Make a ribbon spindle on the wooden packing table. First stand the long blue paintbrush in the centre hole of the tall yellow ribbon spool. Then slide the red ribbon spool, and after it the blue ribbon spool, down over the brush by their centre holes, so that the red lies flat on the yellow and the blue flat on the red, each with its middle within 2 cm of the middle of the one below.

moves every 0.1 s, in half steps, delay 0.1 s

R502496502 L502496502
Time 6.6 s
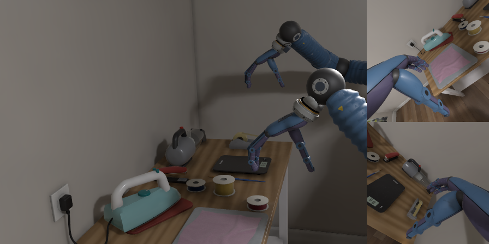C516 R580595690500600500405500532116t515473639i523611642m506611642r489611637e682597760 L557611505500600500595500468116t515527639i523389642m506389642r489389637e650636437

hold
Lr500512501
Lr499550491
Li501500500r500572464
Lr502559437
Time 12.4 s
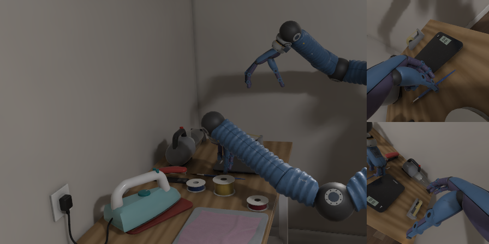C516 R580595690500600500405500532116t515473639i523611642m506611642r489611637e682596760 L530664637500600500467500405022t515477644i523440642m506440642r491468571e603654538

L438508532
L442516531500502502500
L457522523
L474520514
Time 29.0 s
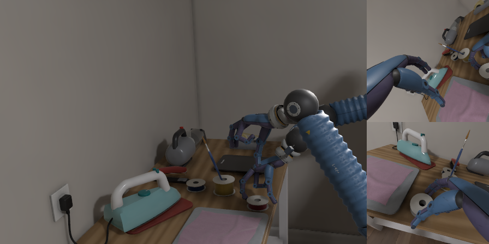C516 R553668576476587456412500548086t515491641i524592642m506592642r492532571e643636698 L539614543462591514557536426086t515509641i524408642m507408642r491469570e633666470

hold
R502498500
hold
hold
hold
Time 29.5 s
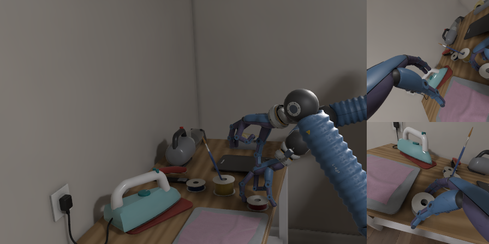C516 R552669575476587456412500548086t515491641i524592642m506592642r492532571e643637697 L539614543462591514557536426086t515509641i524408642m507408642r491469570e633666470

Rt500504501i500497500m500497500
Rt500508501i500493500m500493500
Rt500510502i500490500m500490500
Rt500501500i500499500m500499500
Rt500503501i500499500m500498499r500500499
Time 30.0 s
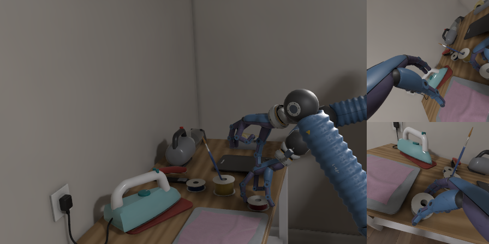C516 R552669575476587456412500548074t515497642i524586642m506586642r492532571e643637697 L539614543462591514557536426086t515509641i524408642m507408642r491469570e633666470

Rt500508502i499497500m500496499r500500496
Rt500511503i499495500m500494499
Rr500500496
R502492502t500511502i500493499m500493499r500501496
R502486502m500492499
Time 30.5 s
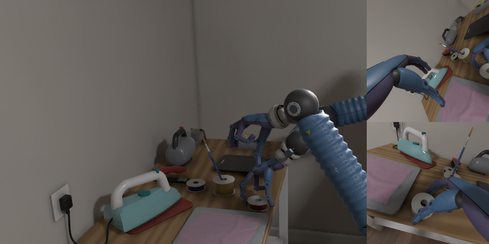C516 R553669575476587456412500548072t515499643i524586643m506587642r492532566e643637697 L539614543462591514557536426086t515509641i524408642m507408642r491469570e633666470

R501468504r500501497
R497448507m500493499r499501497
R488428512e489470496
R479416522r500501497e489464498
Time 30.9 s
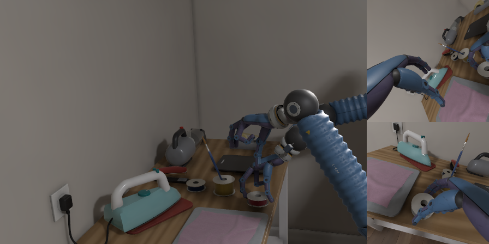C516 R552664576476586456412500548072t515498642i524585642m506586642r491533562e643634698 L539614543462591514557536426086t515509641i524408642m507408642r491469570e633666470

R471410531e490456502
R462408539r500501498e490452504
R456414543
R453418546
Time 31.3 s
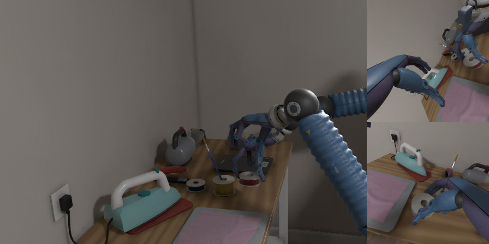C516 R546646581476587456412500548072t515498642i524585642m506586642r491535559e641625699 L539614543462591514557536426086t515509641i524408642m507408642r491469570e633666470

R451416548
R451416548
R451418548
R451420546e492462489
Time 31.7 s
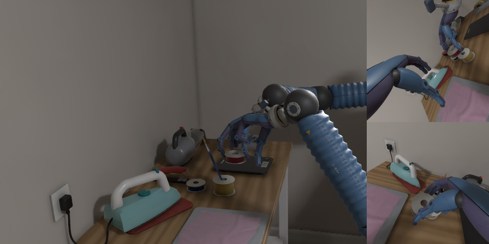C516 R535630591476587456412500548072t515498642i524585642m506586642r491535558e640614701 L539614543462591514557536426086t515509641i524408642m507408642r491469570e633666470

R447428549e492466487
R444440554e494470489
R442456558e494476487
R442468558500502502500e494482485
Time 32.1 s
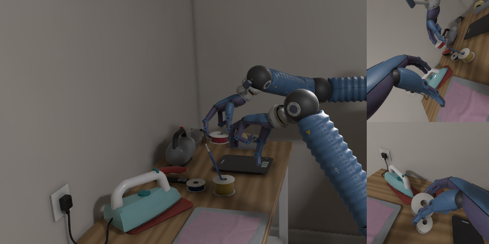C516 R523616601476587456412500548072t515498642i524585642m506586642r491535558e639606701 L539614543462591514557536426086t515509641i524408642m507408642r491469570e633666470

R449484551e494492485
R460500541
R474506526
R486506516
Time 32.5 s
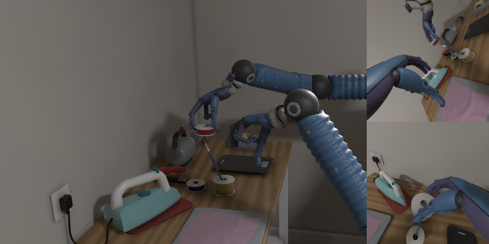C516 R512613612476587456412500548072t515498642i524585642m506586642r491535558e638603700 L539614543462591514557536426086t515509641i524408642m507408642r491469570e633666470

R495504509
hold
hold
hold
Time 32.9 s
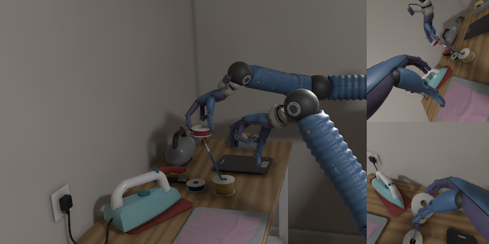C516 R510614614475587456413500549072t515498642i524585642m506586642r491535558e638603700 L539614543462591514557536426086t515509641i524408642m507408642r491469570e633666470

hold
hold
R504496499
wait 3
R506500501
R508508501500498498500
R510518500
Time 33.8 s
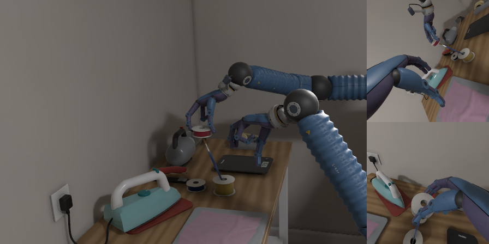C516 R510615613476587456413500548072t515498642i524585642m506586642r491535558e638604700 L539614543462591514557536426086t515509641i524408642m507408642r491469570e633666470

R514526498
R521534495
R529536493
R541540487
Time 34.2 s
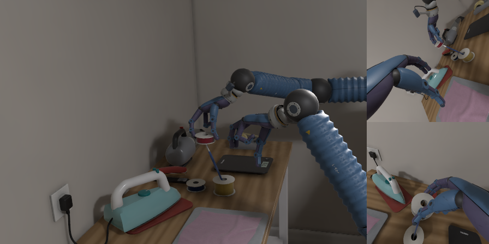C516 R513622612477587456412501548072t515498642i524585642m506586642r491535558e639607702 L539614543462591514557536426086t515509641i524408642m507408642r491469570e633666470

R550546484
R556548483e513546516
R552548486
R539558488t501510503r500501499
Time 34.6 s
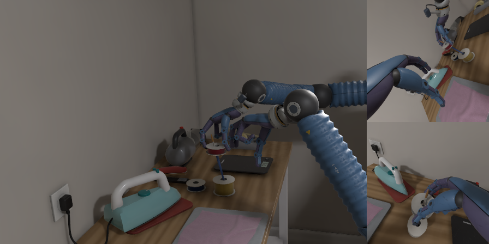C516 R523632609476587456412500548072t515498642i524585642m506586642r491535558e642614707 L539614543462591515557536426086t515509641i524408642m507408642r491469570e633666470

R525568494
R514574498
R506572499
R502562500
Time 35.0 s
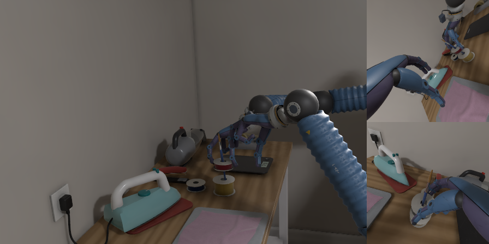C516 R527647608477587456412500548072t515498643i524585642m506586642r491536557e645623709 L539614543462591514557536426086t515509641i524408642m507408642r491469570e633666470

R502546502
R502524502
R502510502
R502502502
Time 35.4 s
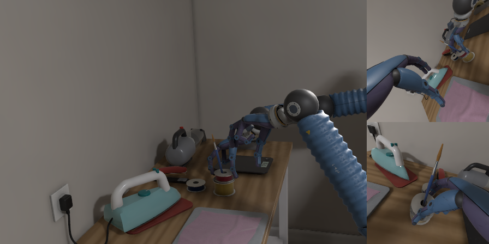C516 R527656608477587456412501548072t515498643i524585642m506586642r491536557e646628709 L539614543462591514557536426086t515509641i524408642m507408642r491469570e633666470

hold
Rt499509502i499495500m501494500
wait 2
Rt500505501i500497500m500497500
Rt501500500i500500499m499500500
Ri500501500m500501500
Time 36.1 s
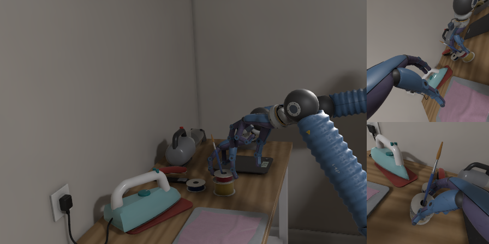C516 R527656608477587456412501548073t516498643i524585642m506586643r491536557e646628709 L539614543462591514557536426086t515509641i524408642m507408642r491469570e633666470

Rt500499500
Ri500501500m500501499
Rt499499502i500501500m500501500
Rt499496502i500502500m500502500
Rt499495501
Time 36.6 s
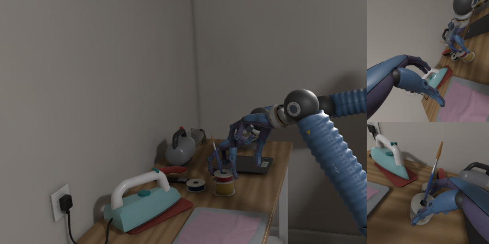C516 R527657608477587456412501548076t516496643i524587642m506588642r491536557e646628709 L539614543462591514557536426086t515509641i524408642m507408642r491469570e633666470

R505494503t500496500i500504500m500504500r500498504
R505488507t500498499i500504500r500496507e502508498
R511478517t500500497r500496508
R517468528r500499507
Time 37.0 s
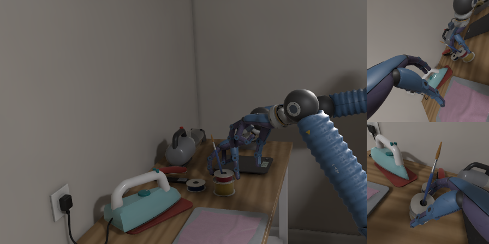C516 R528656608477587456412501548085t515491645i524591642m506591642r491533561e646629710 L539614543462591514557536426086t515509641i524408642m507408642r491469570e633666470

R520458537t500501498r500500505
R525452543r500500504
R522456539 L502496502
R517466530
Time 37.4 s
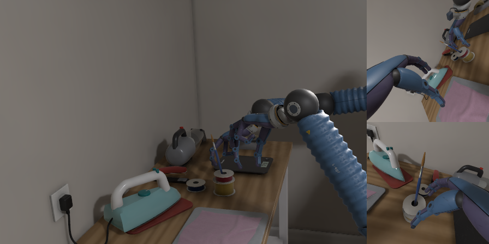C516 R531649615476587456412500548085t515491642i524592642m506592642r491532569e649626717 L539614543462591514557536426086t515509641i524408642m507408642r491469570e633666470

R511480517 L502496502
hold
hold
hold
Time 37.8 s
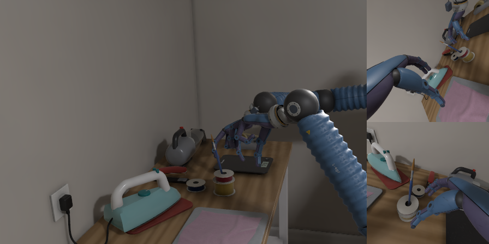C516 R533645619477587456412501548085t515491642i524592642m506592642r491532570e650624720 L539614543462591514557536426086t515509641i524408642m507408642r491469570e633666470

R511488508500498500500 L498500511500500498500
R523480519 L489504522501500494500
R540468534502496500500 L478514538502500489500
R556458544504494499500 L466522552506500485500
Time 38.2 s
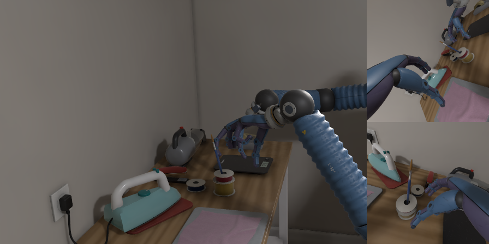C516 R536643621477587456412500547085t515491642i524592642m506592642r491532570e652623723 L537615546465592515558534426086t515509641i524408642m507408642r491469570e632666472

R569446554504492499500 L456532568507500481500
R576440559504490497500 L449534577507500479500e455504576
R579438562504490497500 L446538579506500477500
R581438562504490497500 L446538579506500477500
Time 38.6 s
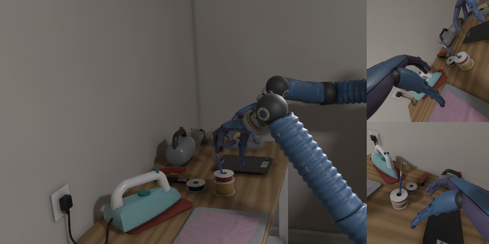C516 R551632633480588457409500542085t515491642i524592642m506592642r491532570e659619735 L528623560479596519563529428086t515509641i524408642m507408642r491469570e624666483

R581438562504490497500 L446538579508500476500
R580438560504490497500e552480557 L446538579508500476500
R574442557504490497500 L446540579506500477500
R565450550504492497500 L446538579507498479500
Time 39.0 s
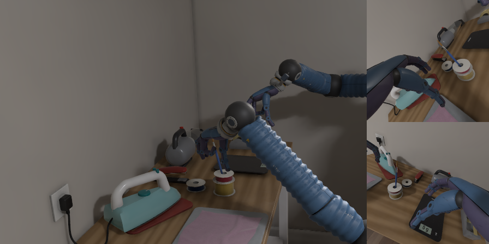C516 R567620645483590459407499536085t515491642i524592642m506592642r491532570e671613749 L517632577497597525567520429086t515509641i524408642m507408642r491469570e616664499

R548462537504494497500 L446540579507498479500
R532474521 L445540578506500477500
R516486510 L445540578506500477500
L445540578509498478500
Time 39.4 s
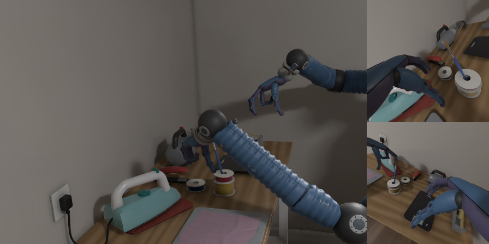C516 R576614652486591460405499532085t515491642i524592642m506592642r491532570e678609756 L506641593514595529570511430086t515509641i524408642m507408642r491469570e608660516

L453540574507498479500
R502496502 L462540569505498481500
L477540556506500485500
L490542542504500489500
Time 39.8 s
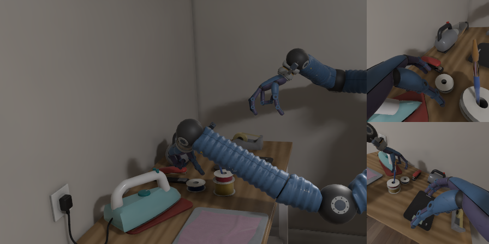C516 R576614652486591460405500532085t515491642i524592642m506592642r491532570e679609757 L497650609528590534572503430086t515509641i524408642m507408642r491469570e603653532

L504540526503498491500
L511532517503498493500
L511522508
L509512507
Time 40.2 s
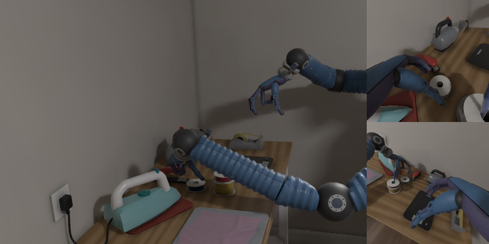C516 R576614652486591460405500532085t515491642i524592642m506592642r491532570e679609757 L498659614534587536572500431086t515509641i524408642m507408642r491469570e603654538

L507504503500500500500
hold
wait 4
R502496498 L502494498
hold
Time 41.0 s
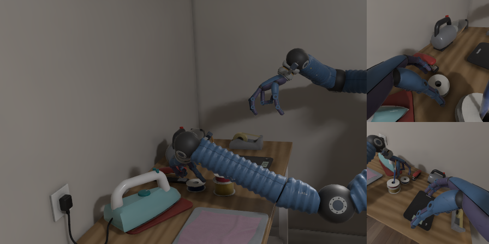C516 R576614652486591460405500532085t515491642i524592642m506592642r491532570e679609757 L498660615534587536572500431086t515509641i524408642m507408642r491469570e604656538

hold
R502498500 L502496500
hold
hold
L504502501
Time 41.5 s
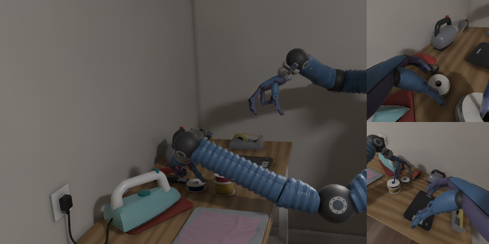C516 R576614652486591460405500532085t515491642i524592642m506592642r491532570e678609757 L498660615534587536572500431086t515509641i524408642m507408642r491469570e604656538

L507508505
L512520510
L514526512
L514530512
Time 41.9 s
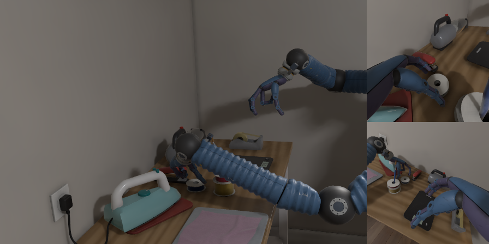C516 R576614652486591460405500532085t515491642i524592642m506592642r491532570e678609757 L499663616534587536572500431086t515509641i524408642m507408642r491469570e605657538

L512524512
L509514509
L507508505
hold
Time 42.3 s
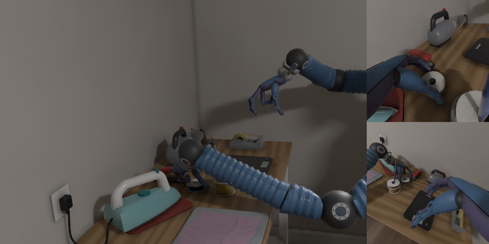C516 R576614652486591460405500532085t515491642i524592642m506592642r491532570e678609757 L501668618534587536572500431086t515509641i524408642m507408642r491469570e607661538

R502496500 L504498501
hold
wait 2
Lt500497500i499504500m500504500
Lt500494501i499507500m500507500
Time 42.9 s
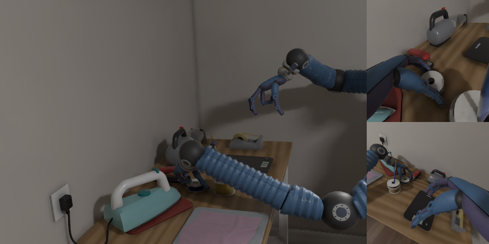C516 R576614652486591460405500532085t515491642i524592642m506592642r491532570e678609757 L502669618534587536572500431086t515509641i524408642m507408642r491469570e607662538

Lt500491501i500510500m500510500
Lt500490502i500505500m500505500
Lt500499500i501500500m500501500
Lt500497501i500502500m499503499r500500499
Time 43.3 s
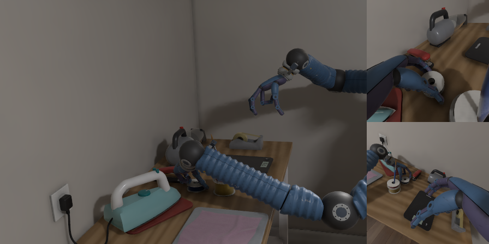C516 R576614652486591460405500532085t515491642i524592642m506592642r491532570e678609757 L502669618534587536572500431074t515504642i524415642m507414643r491469570e607662538

Lt500492502i499505499m499506498r500500496
Lt500488503i499507499m500508498
L502492500m500507499r500500496
L502482500t500488503m500507499r500499496
